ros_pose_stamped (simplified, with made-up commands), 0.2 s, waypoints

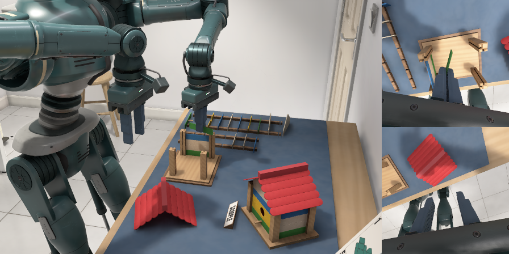R 356 -211 1080, 0 0 -100, 0 -100 0, 40. L 403 68 979, 1 0 -100, -24 -97 -1, 1. Base. Camera 813 -945 1513, -36 82 -44, 92 39 -1
right_pose: {position: {x: 0.3563, y: -0.2105, z: 1.0795}, orientation: {x: 1.000, y: 0.000, z: 0.000, w: 0.001}}
right_gripper: {position: 0.0398}
left_pose: {position: {x: 0.4030, y: 0.0680, z: 0.9787}, orientation: {x: -0.993, y: 0.121, z: -0.005, w: 0.003}}
left_gripper: {position: 0.0009}
base: {forward: 0.0000, left: 0.0000, turn_left: 0.000}

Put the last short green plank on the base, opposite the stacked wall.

right_pose: {position: {x: 0.3566, y: -0.2107, z: 1.0795}, orientation: {x: 1.000, y: 0.000, z: 0.000, w: 0.000}}
left_pose: {position: {x: 0.4001, y: 0.0327, z: 0.9786}, orientation: {x: -0.999, y: 0.038, z: -0.005, w: 0.003}}
left_gripper: {position: 0.0000}
base: {forward: -0.0001, left: 0.0001, turn_left: 0.000}
